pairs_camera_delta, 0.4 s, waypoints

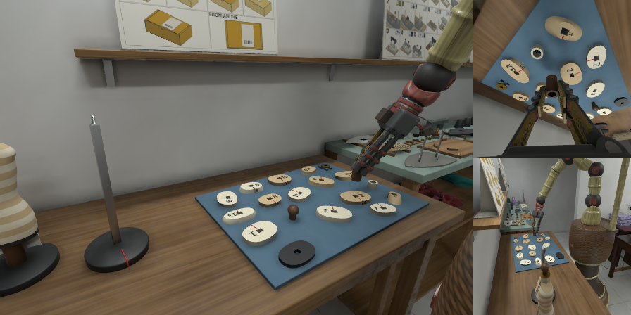R 358 21 710, -47 80 37, -15 35 -93, 27. Camera 355, 1 -94 -34

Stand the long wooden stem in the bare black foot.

position x=-123 y=-43 z=-71 rotation rx=+0.2 ry=-5.7 rz=-2.1 grip=-5
